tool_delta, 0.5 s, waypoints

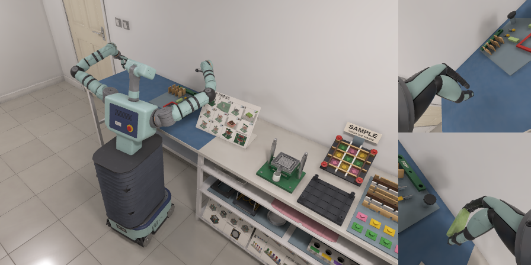R 109 986 1922, 0 100 0, 46 0 89, 67, tips 12 0 105, 20 80 106, 5 80 105. L -547 926 2022, 0 100 0, -57 0 -82, 1, tips 13 -29 104, 13 -49 105, 6 -37 62. Base. Camera 1240, 2 61 79, 100 -3 0

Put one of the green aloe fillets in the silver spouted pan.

R472494443500500494485t501519500i499490501m500491500 L500500500500500500499t500500500i500500500m500500500 B500500500
